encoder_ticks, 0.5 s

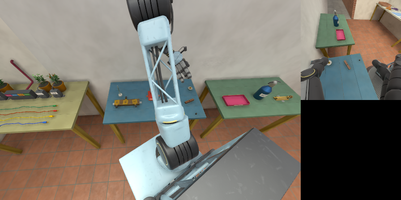R joints 8 33 -28 106 -38 66 -149, 451 -458 359, -60 -51 -62, -70 70 10, 132, tips 0 -80 176, 30 124 157, 0 76 179, -30 124 157. Torso joints 484. Camera 3 163 925, 51 -33 -80, -54 -84 0
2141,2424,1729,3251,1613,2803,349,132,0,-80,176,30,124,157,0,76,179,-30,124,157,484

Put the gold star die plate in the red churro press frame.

2149,2437,1803,3206,1823,2862,414,101,0,-67,176,30,125,157,0,55,178,-30,125,157,484
